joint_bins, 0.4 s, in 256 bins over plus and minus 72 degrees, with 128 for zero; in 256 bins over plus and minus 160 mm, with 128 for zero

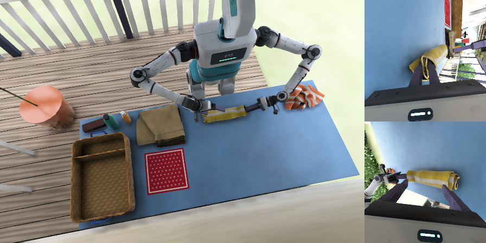R joints 104 67 -111 124 -60 48 59, 368 -116 135, 0 66 -75, -30 -71 -63, 115. L joints 76 62 -110 108 149 -36 173, 371 91 32, -4 -86 -50, -3 -50 87, 17. Torso joints 329. Base. Camera 850 -400 1296, -37 6 -93, 22 98 -3

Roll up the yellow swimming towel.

126 125 131 130 120 127 109 229 128 128 128 128 128 128 128 29 128 128 128 128
